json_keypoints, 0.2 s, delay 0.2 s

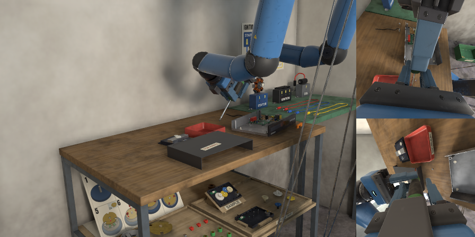R 490 -36 185, -1 66 -75, 0 -75 -66, 54. L 491 -12 164, 0 -71 -70, -100 0 0, 26. Base. Camera -465 1035 427, 76 -61 -24, -63 -77 -4
{"right": {"points": [490.9, -115.2, 275.4, 490.1, -8.4, 209.4, 490.2, -63.9, 160.9]}, "left": {"points": [491.2, 72.8, 248.3, 467.8, -12.3, 163.7, 514.1, -12.4, 163.8]}, "base": [0.0, 0.0, 0.000]}

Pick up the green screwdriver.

{"right": {"points": [490.4, -115.3, 275.7, 490.4, -23.5, 196.5, 490.2, -48.9, 174.3]}, "left": {"points": [491.1, 73.1, 248.3, 480.7, -12.1, 163.8, 501.1, -12.1, 163.8]}}
